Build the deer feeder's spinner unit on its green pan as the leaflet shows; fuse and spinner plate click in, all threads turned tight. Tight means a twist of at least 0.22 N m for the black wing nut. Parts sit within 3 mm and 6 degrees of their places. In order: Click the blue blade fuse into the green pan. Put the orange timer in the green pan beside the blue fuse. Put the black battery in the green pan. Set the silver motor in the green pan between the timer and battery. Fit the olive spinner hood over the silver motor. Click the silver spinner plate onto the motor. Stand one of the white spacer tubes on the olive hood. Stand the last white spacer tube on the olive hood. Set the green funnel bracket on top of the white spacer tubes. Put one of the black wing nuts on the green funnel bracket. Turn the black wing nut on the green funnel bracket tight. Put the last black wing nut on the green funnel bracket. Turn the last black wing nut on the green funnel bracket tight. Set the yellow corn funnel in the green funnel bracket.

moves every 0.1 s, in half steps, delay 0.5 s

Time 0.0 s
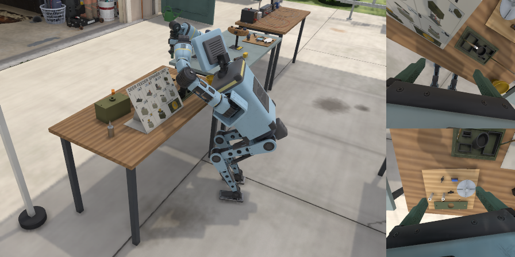C533 R470721830500600501482501402110e534701855 L489721754499600500518500598110e496697683

hold
R500498500 L500498500
R502490501e503490499 L502490501e494502504
R503480499e505480498 L502480501e493500508
R503472499e506470496 L503472499e495490507
R500466500e505466493 L501466498e498480506
R500458500e505458493 L500458500e502470505
R501452498e505454491 L500454500499500502500e507460505
R500446500499500502500e505450487 L502448501e511452504
R500446500e505452487 L502446501e513452505
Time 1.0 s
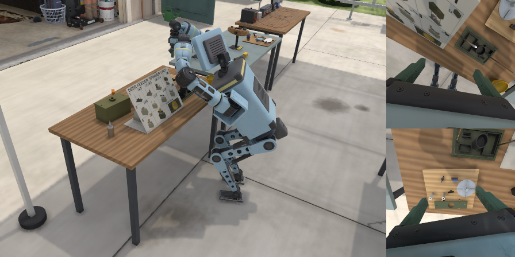C533 R471718830500600501482501402110e534699855 L489718754499600501518500598110e495697684

R500454500e502456488 L500452500e510456502
R500458500e502458490 L498458499e509458499
R499458502e504458491 L498460499e509458499
R500458500e502458488 L500458500e508458501
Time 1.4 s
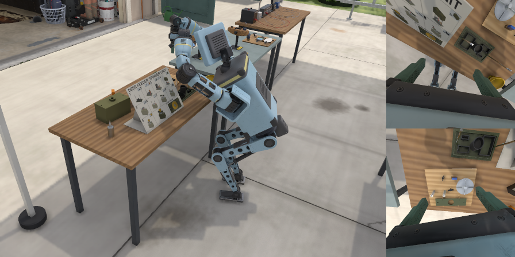C533 R471708829500600501482501402110e536687852 L489708753499600500518500598110e497688686

R500462500e502460490 L500460500e508460501
R500462500e502460490 L499462502e506462500
R498462499e503460493 L499464502e507462498
R500458500e502458490 L500458500e509458499
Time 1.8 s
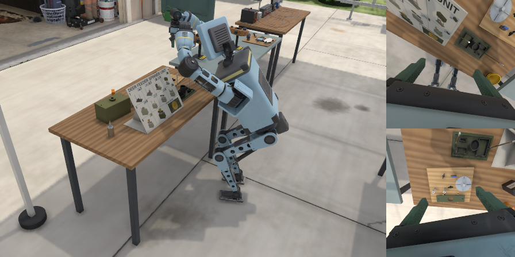C533 R471697829499600500482500402110e536678850 L489697753499600500518500598110e499679686

R500458500e502460490 L500458500e509458499
R500456500e502458488 L500458500e508460501
R500458500e502458490 L500458500e506460500
R500462500e503460493 L500460500e506460500
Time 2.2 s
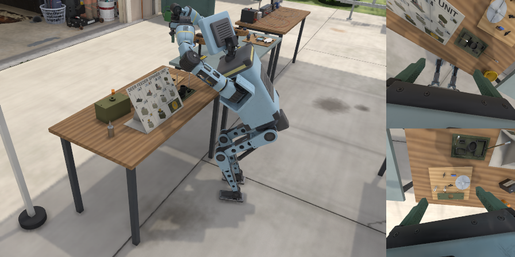C533 R471690829499600500482500402110e537672848 L489690754499600500518500598110e500672687

R500460500e502458490 L500458500e508458501
R500458500502500501500e502458490 L500458500e508458501
R500456500e502458490 L500458500502500501500e506458500
R500456500e502458490 L500458500e506458500
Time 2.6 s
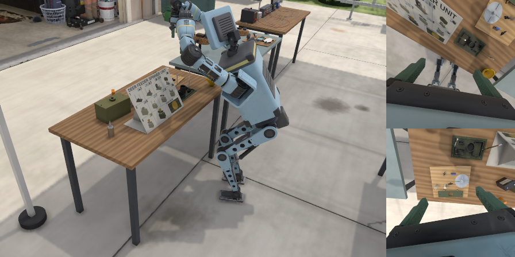C533 R471679829499600500482500402110e537660846 L489680754499600500518500598110e503661687

R500458500e502456490 L500456500e508456501
R500458500e504456491 L500458500e507458503
R500458500e504456491 L502458501e507458503
R500454500e502456488 L500454500e510454502
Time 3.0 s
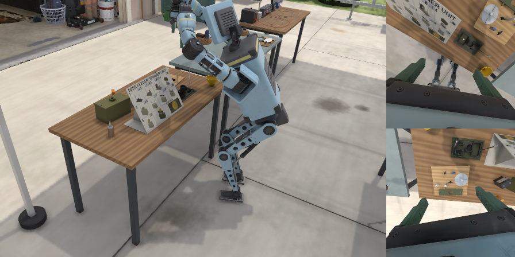C533 R471670829499600501482501402110e538652844 L489671753498600500518500598110e504652687

R500454500e503454486 L500456500e512452502
R500454500e504454484 L500456500e512454502
R500458500e504456484 L500458500e511456504
R498466499e503460486 L500464500e510460502
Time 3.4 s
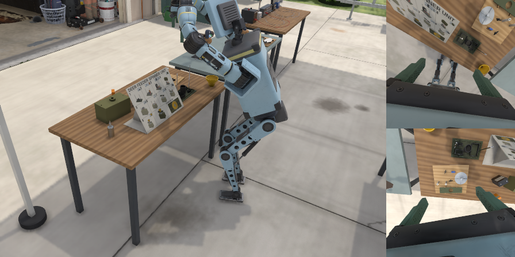C533 R471661829499600501482501402110e538642841 L489661754498600501518499598110e506643688

R497478501e504466489 L497476501e509466499
R497486501e502476488 L496484500e506474500
R497496501499500497500e498490489 L496494500499500497500e503490503
R497504501e494502493 L498502499
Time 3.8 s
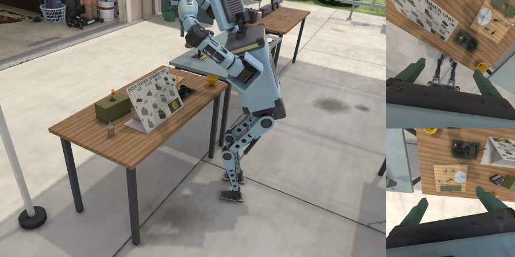C533 R471651829499600501482501402110e539632838 L489651754498600501518499598110e508633688

hold
hold
L502492501
hold
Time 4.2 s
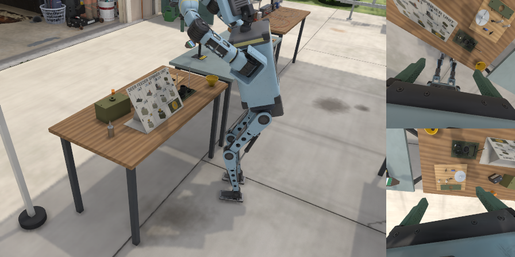C533 R471647830499600501482501402110e540627836 L489647754498600501518499598110e510628688

R498508499500504500460 L500502489
R496536499501516503460 L499512463e503492452
R494564498501530503460 L500522434e510482418
R495586496500540504460 L502528411e521476395
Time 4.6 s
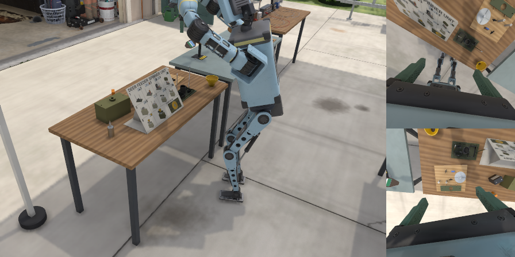C533 R470648830500600501482501402110e539628835 L488647754499600501518500598110e510628688

R493598495502546505460 L502532400e529478389
R494606498502548505465 L501538396e526498392
R492604499502548505500 L500536397e519520398
R492604499503548503500 L499536397e517532404
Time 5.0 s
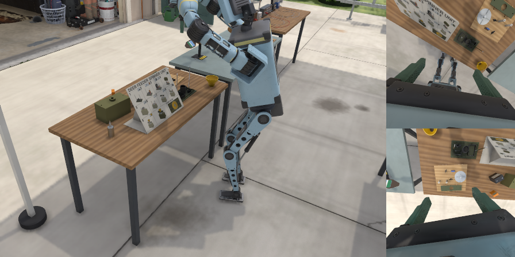C533 R470653830499600501475501403080e540631841 L488650749499600500518500598110e510627679

R493602497503548503500 L499536397e523536406
R493604497503548503500 L499536397e526538414
R494606500503548503500 L501536396e533542414
R494602500505546504500 L500536397e537542420
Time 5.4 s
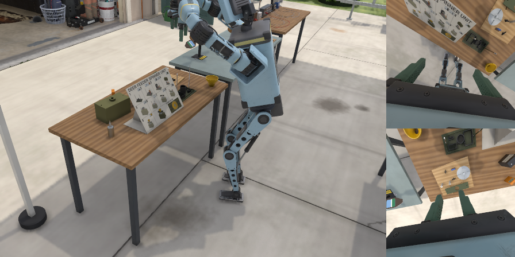C533 R468675829496600504444501417024e542639851 L488657727499600501518500598110e515627656

R494604498505548504500 L500538397e538544427
R494606498505548504500 L499538397e541548432
R494606500506548502500 L499536397e545544438
R494604500504548500500 L500536397
